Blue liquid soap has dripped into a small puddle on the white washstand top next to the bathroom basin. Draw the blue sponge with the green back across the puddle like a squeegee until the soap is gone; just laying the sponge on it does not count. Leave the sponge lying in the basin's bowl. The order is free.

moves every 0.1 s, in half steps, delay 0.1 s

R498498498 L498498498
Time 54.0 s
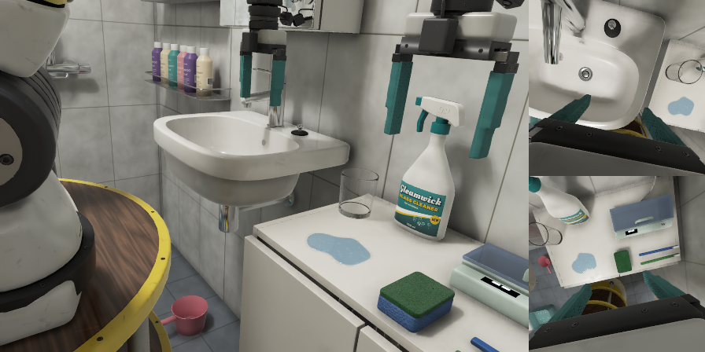C520 R555529370500600500558500418110e480432334 L499536473500600500558500418110e427436432

R500506498 L490498500
R501520496 L476498503
R502546491 L450500507
R506572489 L425500513
R507590486 L405498517
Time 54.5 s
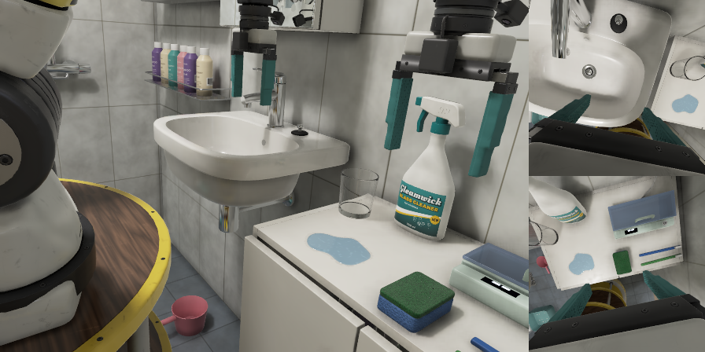C520 R556537369500600500558500418110e481433335 L491536474500600500558500418110e424434431

R509598484 L397498517
R511598483 L395498517
R509594486 L393498518
R506574489 L393498518
R504548491 L393498518
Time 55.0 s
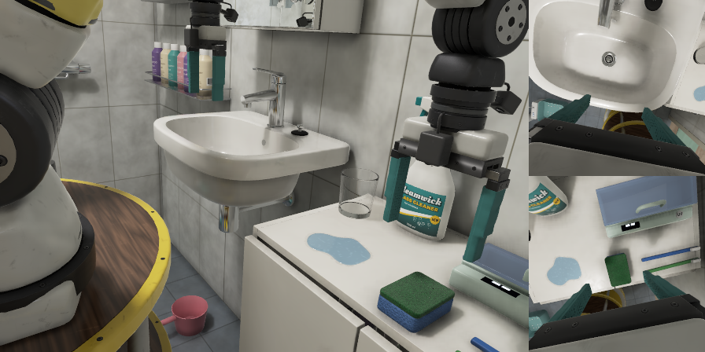C520 R559563365499600500558500418110e494440338 L464536479500600500558500418110e406428427

R501524496 L394498519
R500508498 L396500519
L398500519
L403498515
L421498511
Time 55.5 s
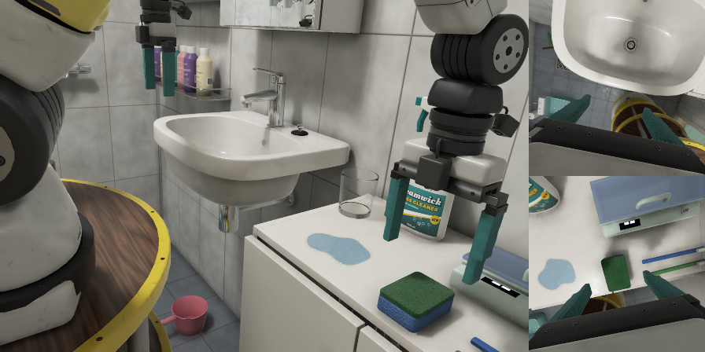C520 R559568364500600500558500418110e497442339 L436536485500600500558500418110e393426420

L447500510
L472500504
L490498500
hold
hold
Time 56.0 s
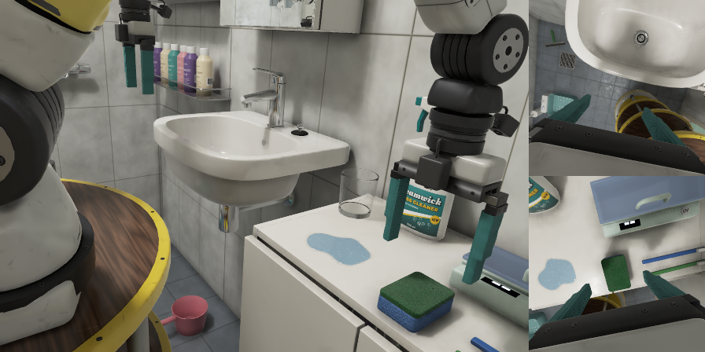C520 R559568364500600500558500418110e497442339 L426535486500600500558500418110e389425418

hold
hold
hold
R495498497 L498498498
hold
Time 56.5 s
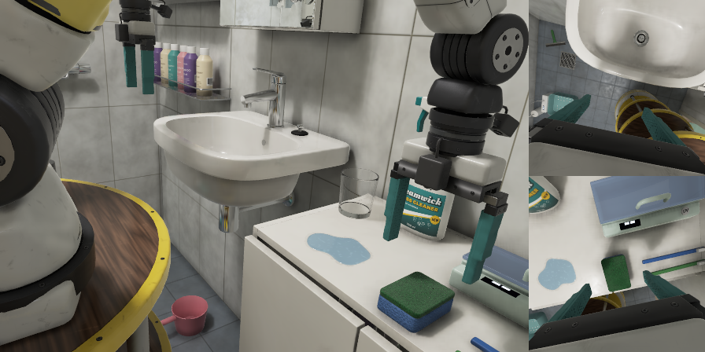C520 R559568364500600500558500418110e497442339 L426535486500600500558500418110e389425418

R498498498
L498500498
hold
R498502498500500500485
R498510498
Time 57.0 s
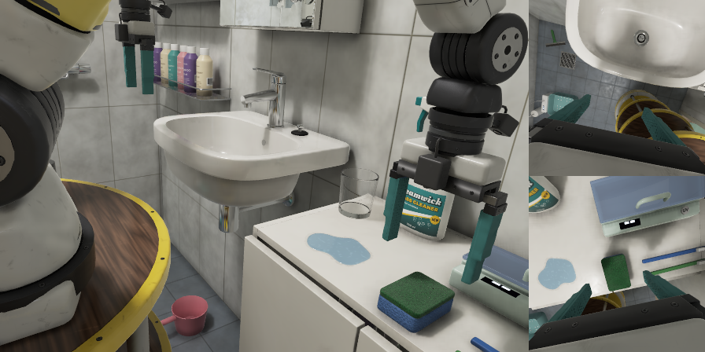C520 R559568364500600500558500418110e497442339 L426535486500600500558500418110e389425418

R498524498
R500546500
R500560500
R498560498
R498550498
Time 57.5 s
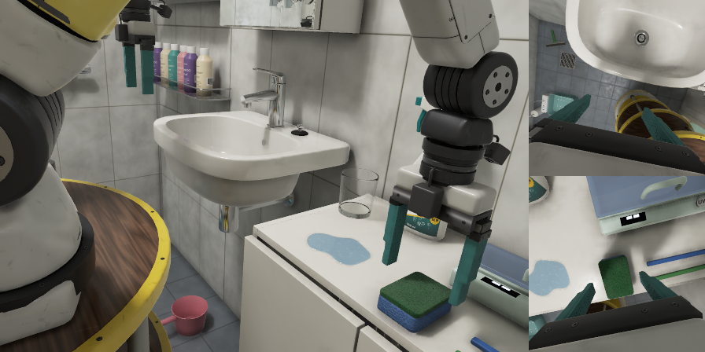C520 R559579364500600500558500418095e502446341 L426535486500600500558500418110e389425418

R500536498
R498526498
R498512498
hold
R500498498500500500460
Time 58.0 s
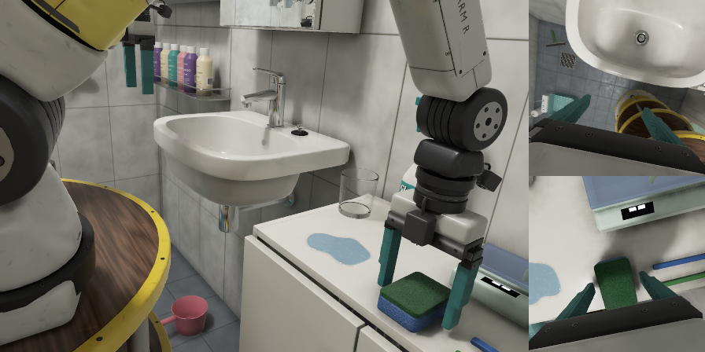C520 R559587364500600500558500418095e507451342 L426535486500600500558500418110e389425418

R500498498500500500460
R498498498500500500460
hold
hold
R500500500500500500468
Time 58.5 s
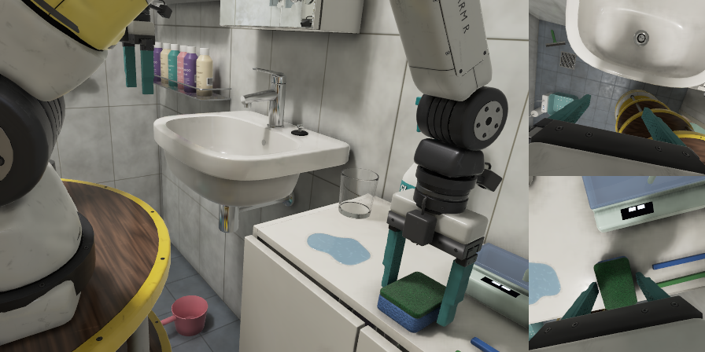C520 R559587364500600500558500418070e507451342 L426535486500600500558500418110e389425418

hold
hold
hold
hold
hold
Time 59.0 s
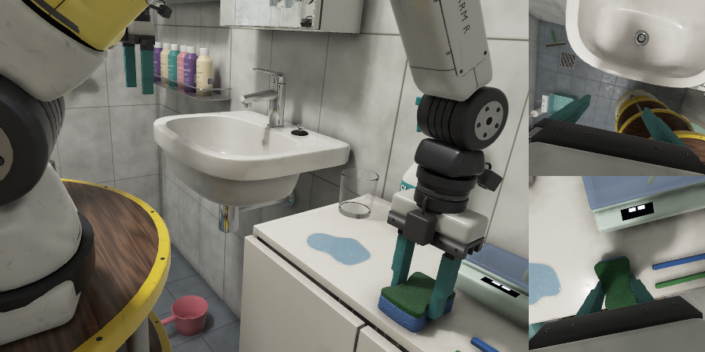C520 R559587364500600500558500418050e507451342 L426535486500600500558500418110e389425418

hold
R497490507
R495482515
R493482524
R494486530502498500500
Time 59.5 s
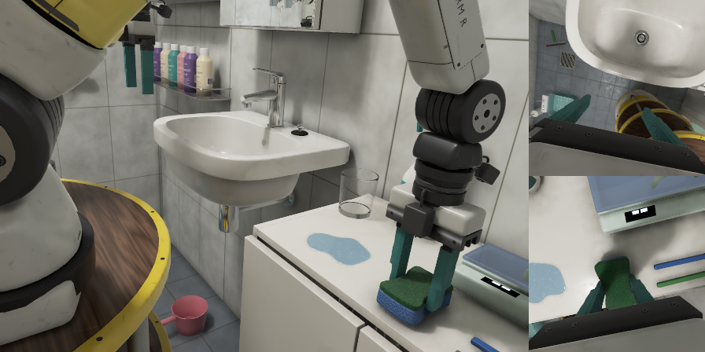C520 R559584367500600500558500418052e506450343 L426535486500600500558500418110e389425418

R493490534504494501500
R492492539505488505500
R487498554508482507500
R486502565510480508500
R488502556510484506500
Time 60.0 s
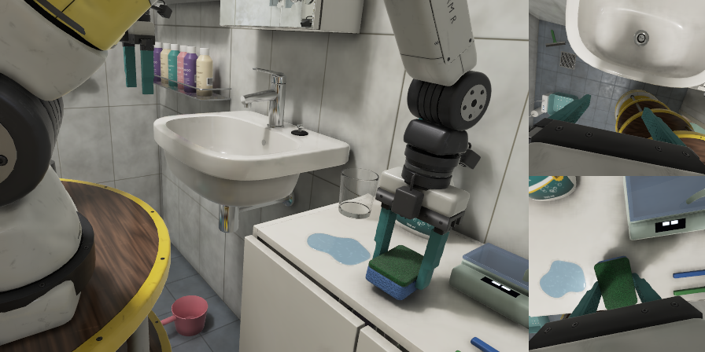C520 R556583379496600504566506425064e506451345 L426535486500600500558500418110e389425418

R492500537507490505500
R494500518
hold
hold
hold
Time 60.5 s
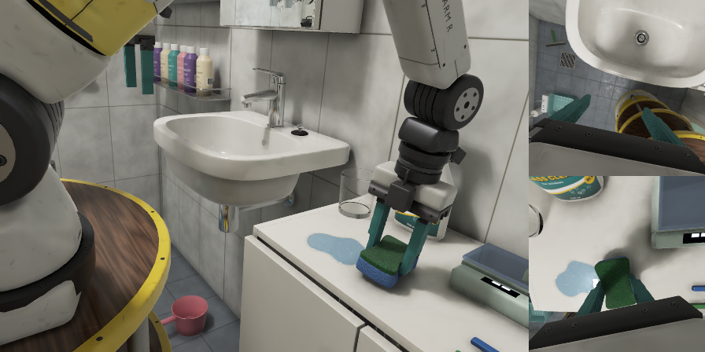C520 R555583386492599508570511430050e508453346 L426535486500600500558500418110e389425418

R494510501
R488520509
R481516516
R476506522
R471502525
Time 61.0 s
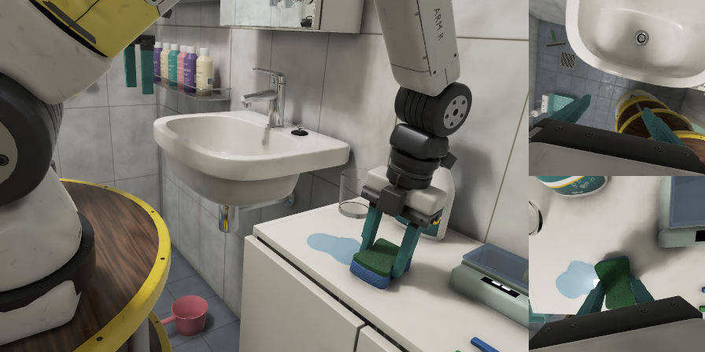C520 R552586388493599508570511430050e509454348 L426535486500600500558500418110e389425418

R469502527
R469502527
R469500527
R469500527
R470500529
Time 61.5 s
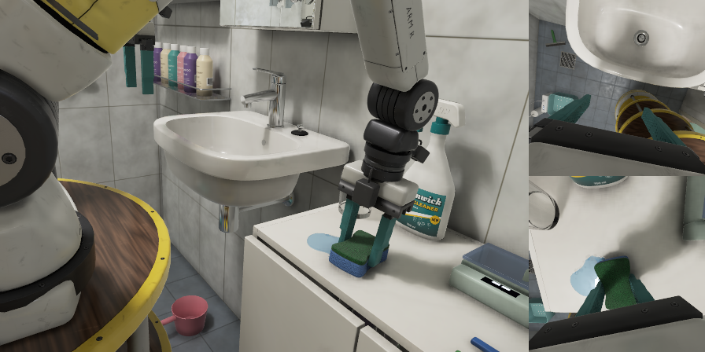C520 R545586396493599508570510430050e506452353 L426535486500600500558500418110e389425418

R470500529
R469500527
R469500527
R469500527
R469500527
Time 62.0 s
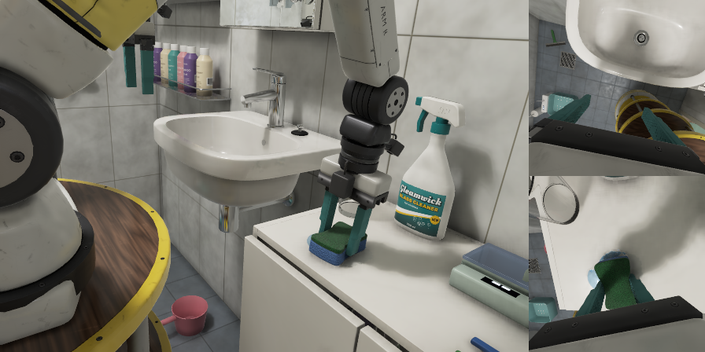C520 R537587404493599508570510430050e503451358 L426535486500600500558500418110e389425418

R471500527
R471500527
R470500529
R469500527
R471500527
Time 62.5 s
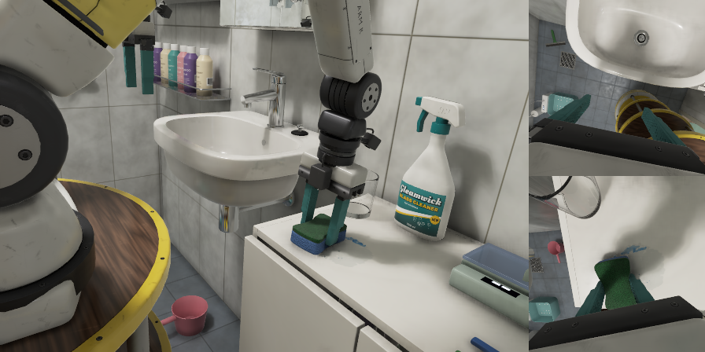C520 R529586412493599508570511430050e499450363 L426535486500600500558500418110e389425418

R471500525
R471500527
R473500526500498500500
R477498524500500498500
R487492525495500495500
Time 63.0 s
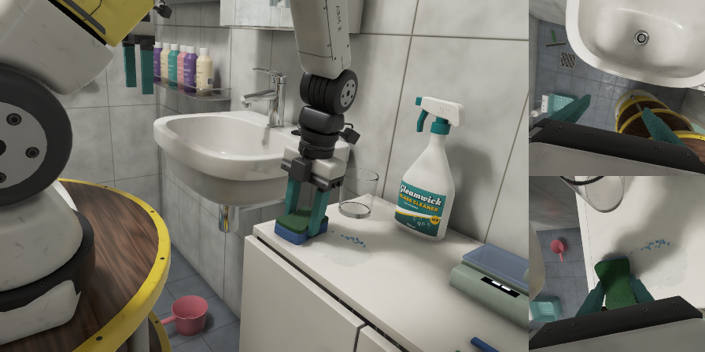C520 R522586419493599507571510430050e496450368 L426535486500600500558500418110e389425418

R500488527490500490500
R507494531484500485500
R509502533484500483500
R508506525486500485500
R507506511492500490500
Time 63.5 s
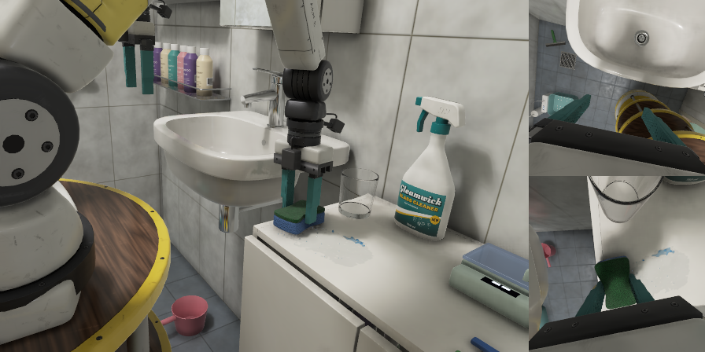C520 R522586427504600496571494430050e488451381 L426536486500600500558500418110e389425418

R509504496
R515502486
R518502482
R518500480
R521500477
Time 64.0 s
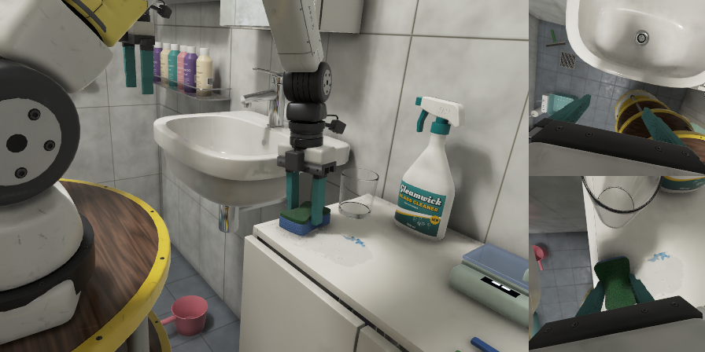C520 R526587426507600493571490430050e486452384 L426535486500600500558500418110e389425418

R525500472
R526500470
R528500467
R528500467
R528500469
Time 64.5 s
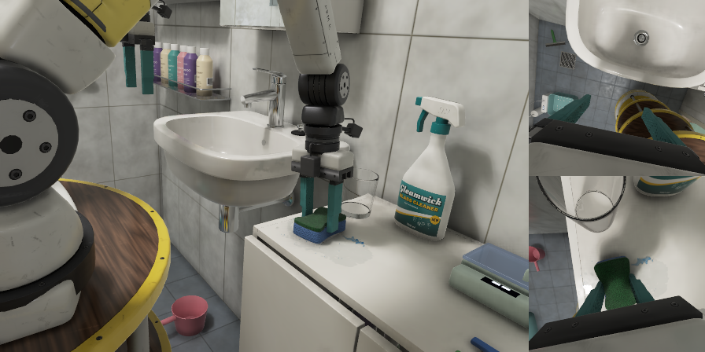C520 R533586419507600493571490430050e490452380 L426535486500600500558500418110e389425418

R528500471
R528500471
R528500469
R528500469
R528500469
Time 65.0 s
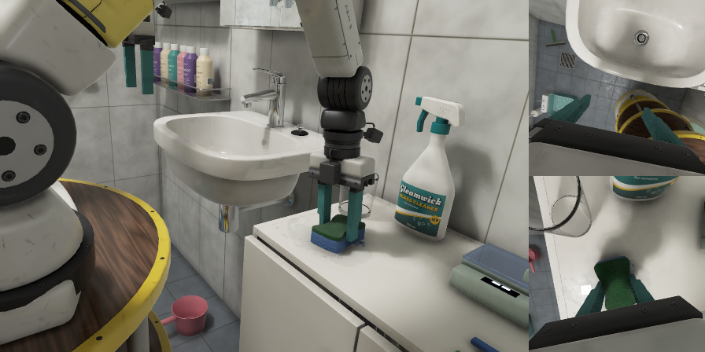C520 R540586411507600493571490430050e494452375 L426535486500600500558500418110e389425418

R528500469
R528500469
R528500469
R526500472
R526500470
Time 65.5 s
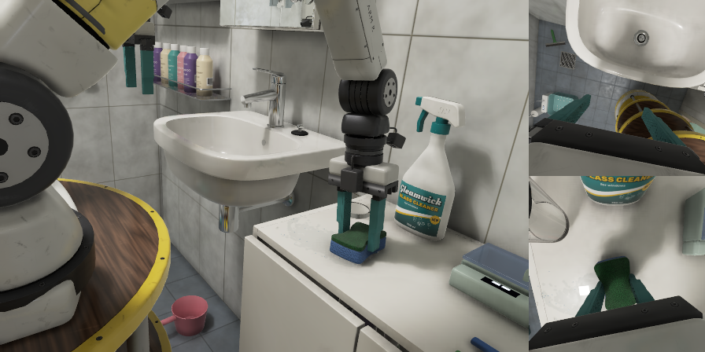C520 R548586403507600493571490430050e498453370 L426535486500600500558500418110e389425418

R528502469
R528500469
R528500469
R526500472
R523496474
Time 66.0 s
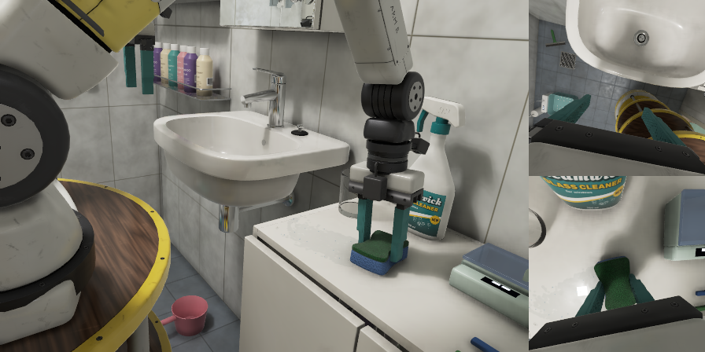C520 R556586396507600493571490430050e502454366 L426535486500600500558500418110e389425418

R518486480
R512462487
R498438500
R476426520500502500500
R455430539500504502500
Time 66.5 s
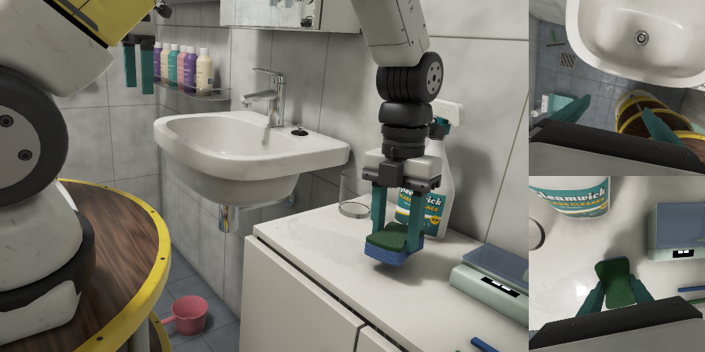C520 R559577393507600493570490430050e501451361 L426535486500600500558500418110e389425418

R437444557502506502500
R427458567503508503500
R421464571503508503500
R419468571503508503500
R420468573505508503500
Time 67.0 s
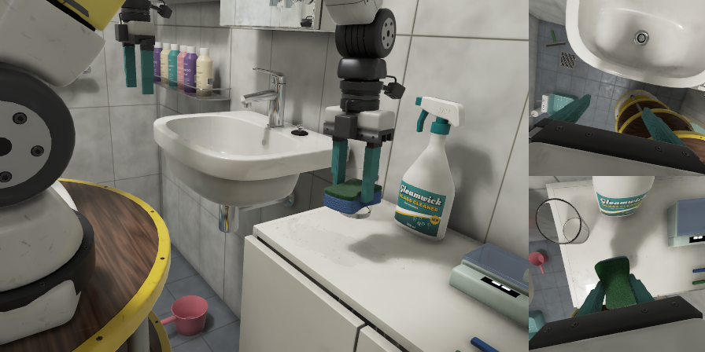C520 R540564410505600495566493425050e489442364 L426535486500600500558500418110e389425418

R420468573505508503500
R421468571505508503500
R421468571503506503500
R425468568503506503500
R430470563503508503500
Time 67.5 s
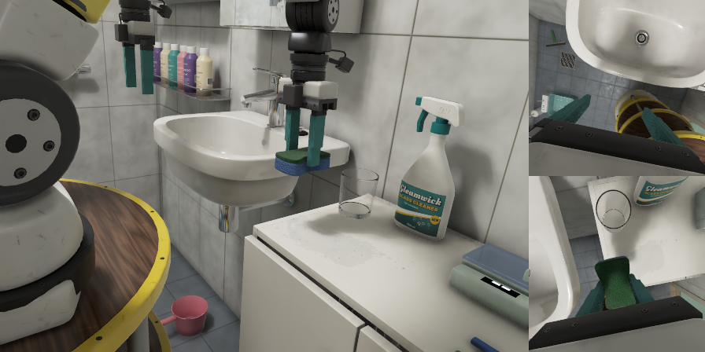C520 R519555430502600498561497421050e479439369 L426535486500600500558500418110e389425418

R449478546503506503500
R467486528
R484494512502500502500
hold
hold
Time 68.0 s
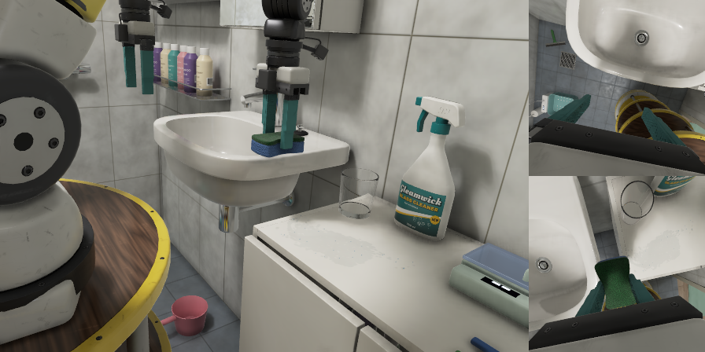C520 R509552440500600500558500418050e474438372 L426536486500600500558500418110e389425418

hold
hold
R501498496
hold
hold
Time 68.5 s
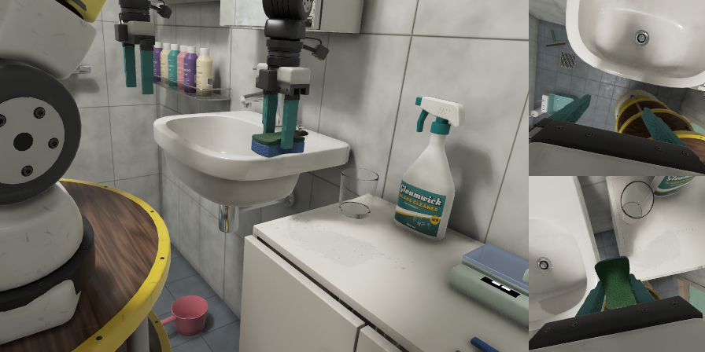C520 R509551440500600500558500419050e474438372 L426535486500600500558500418110e389425418

hold
R493500508
R483500524
R468500548
R456500567
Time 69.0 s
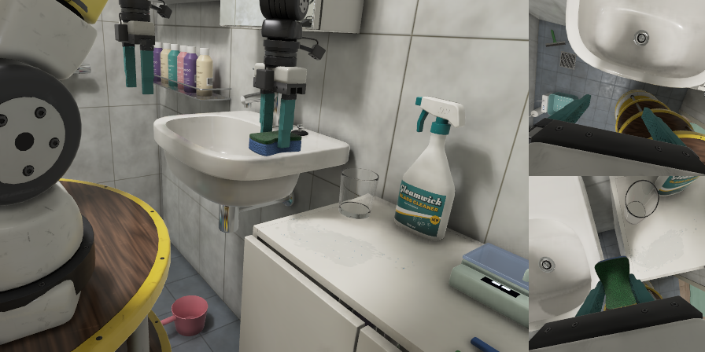C520 R507552444500600500558500418050e474439374 L426535486500600500558500418110e389425418

R448502581
R445502586
R443504586
R446508588
R452520587
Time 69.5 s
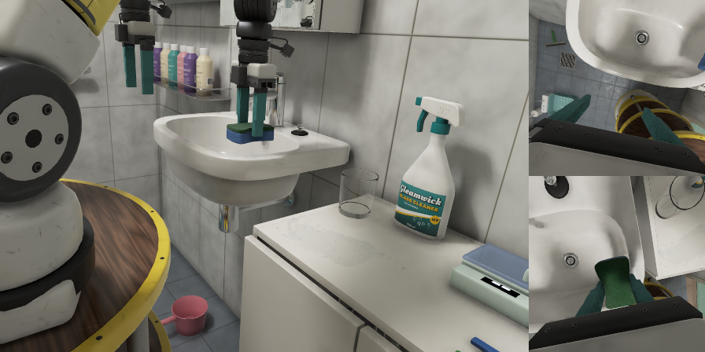C520 R493553467500600499558500419050e469446389 L426536486500600500558500418110e389425418

R457536581
R467556573
R479574562
R492588549
R502594536
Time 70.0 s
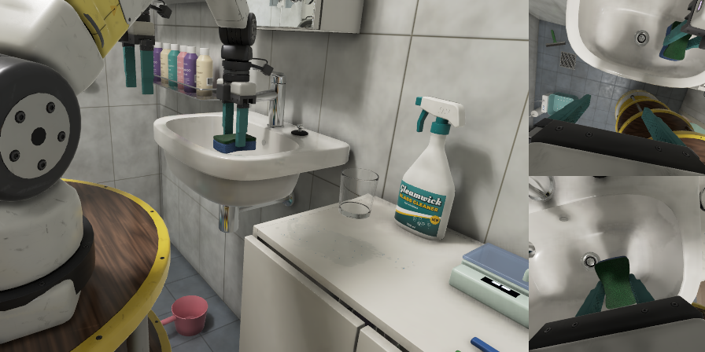C520 R484567487500600499558499419050e466463407 L426536486500600500558500418110e389425418

R508592527
R509586523
R505568515
R504550507
R505536503
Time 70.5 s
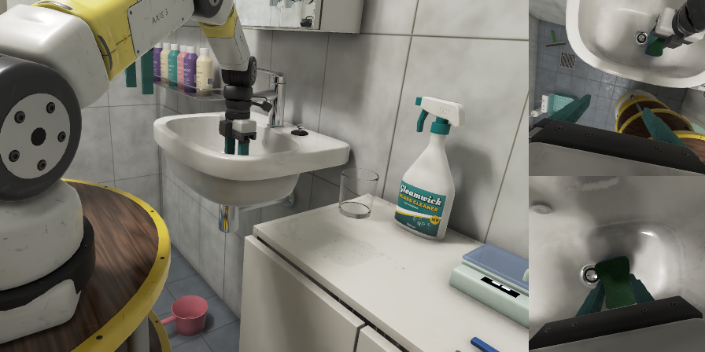C520 R485590494500600499558500419050e467481417 L426536486500600500558500418110e389425418

R504526501
R502514500
R502506498
hold
hold
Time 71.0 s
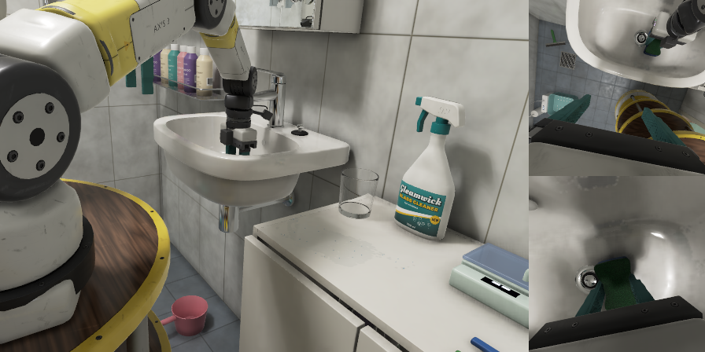C520 R486595495500600500558500419050e468485419 L426535486500600500558500418110e389425418

R501502496500500500540
R501502496500500500540
R499502496500500500540
R499502496500500500540
R499502496500500500540
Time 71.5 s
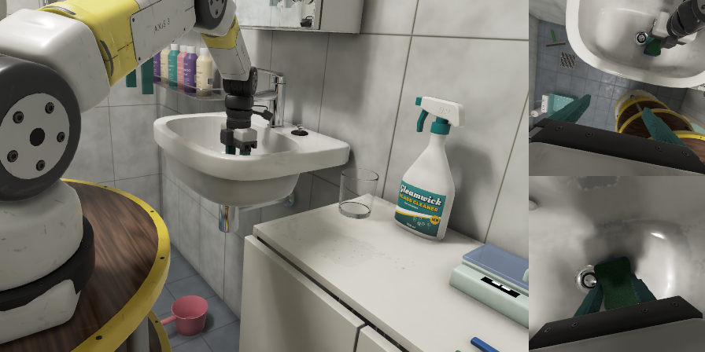C520 R486595495500600500558500419064e468485419 L426536486500600500558500418110e389425418

hold
hold
hold
R499496496
R497484495
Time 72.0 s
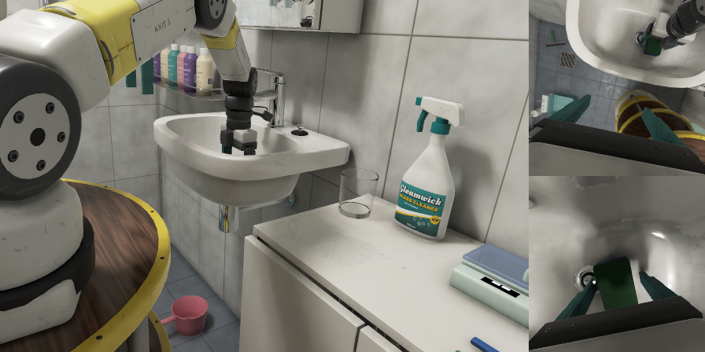C520 R486595495500600500558500419094e468485419 L426536486500600500558500418110e389425418

R494468493
R490444490
R484424483
R479408478
R478402474
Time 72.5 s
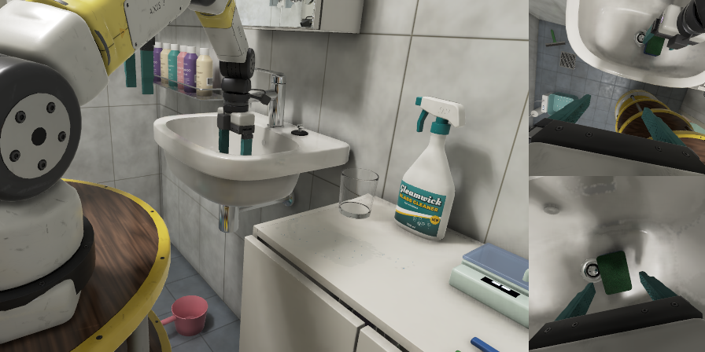C520 R483582492500600500558500419094e466476416 L426536486500600500558500418110e389425418

R479400470
R480404465
R478408466
R480418467
R487440476
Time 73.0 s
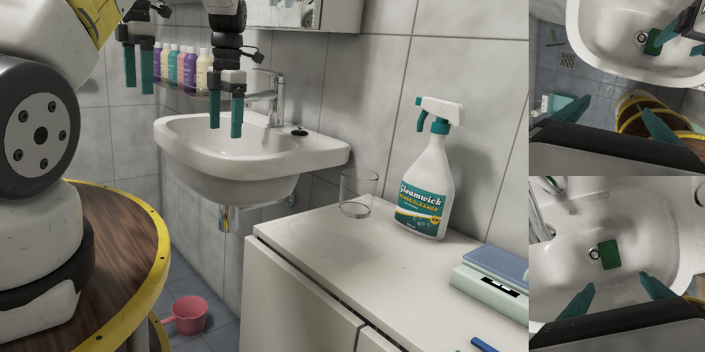C520 R478556485500600500558500419094e462458404 L426535486500600500558500418110e389425418

R492462483
R496482491
hold
R500498498
hold
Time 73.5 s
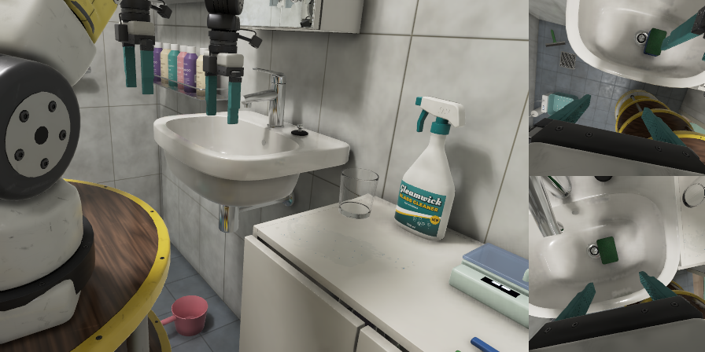C520 R476549482500600500558500419094e461453400 L426536486500600500558500418110e389425418

hold
hold
hold
hold
hold
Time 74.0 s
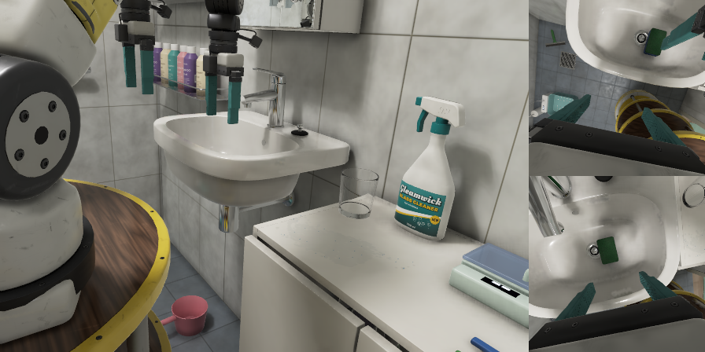C520 R476549482500600500558500419094e461453400 L426536486500600500558500418110e389425418

hold
hold
hold
hold
hold
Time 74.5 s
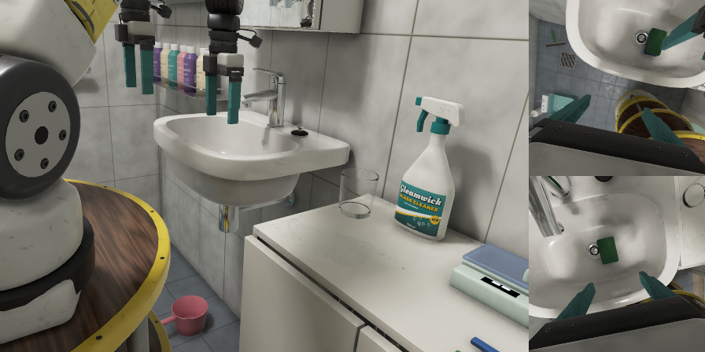C520 R476549482500600500558500419094e461453400 L426536486500600500558500418110e389425418

hold
hold
hold
hold
hold
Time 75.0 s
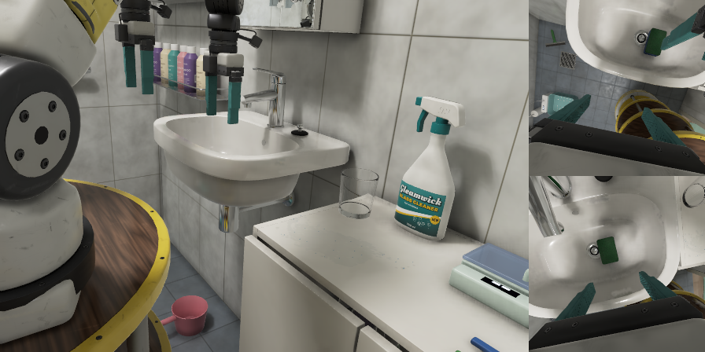C520 R476549482500600500558500419094e461453400 L426536486500600500558500418110e389425418

done
